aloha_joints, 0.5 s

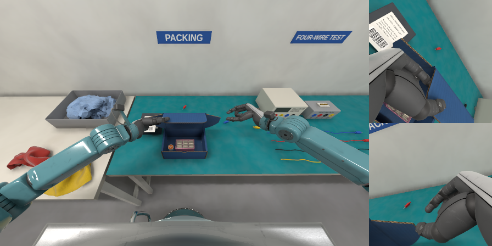R joints 26 61 -38 112 51 -24 79, 516 -205 206, 22 82 -53, 97 -25 0, 11, tips 15 28 124, 15 65 125, 7 43 75. L joints 28 47 -45 127 27 -44 149, 472 79 230, 34 -93 -9, -67 -31 68, 12, tips 16 -28 124, 15 -66 125, 7 -44 67. Torso joints 344. Base. Head 0 50. Camera 132 0 615, 64 0 -77, 0 -100 0
[0.491, 0.817, -0.785, 2.211, 0.478, -0.773, 2.601, 0.12, 0.016, -0.028, 0.124, 0.015, -0.066, 0.125, 0.007, -0.044, 0.067, 0.462, 1.058, -0.657, 1.959, 0.890, -0.416, 1.375, 0.12, 0.015, 0.028, 0.124, 0.015, 0.065, 0.125, 0.007, 0.043, 0.075, 0.344, 0.000, 0.000, 0.000, -0.001, 0.880]

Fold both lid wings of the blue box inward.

[0.720, 0.913, -0.784, 2.122, 1.043, -0.975, 2.501, 0.17, 0.015, -0.024, 0.124, 0.015, -0.069, 0.125, 0.007, -0.042, 0.073, 0.462, 1.058, -0.658, 1.958, 0.890, -0.415, 1.374, 0.12, 0.015, 0.028, 0.124, 0.015, 0.065, 0.125, 0.006, 0.043, 0.075, 0.344, 0.000, 0.000, 0.000, -0.001, 0.880]
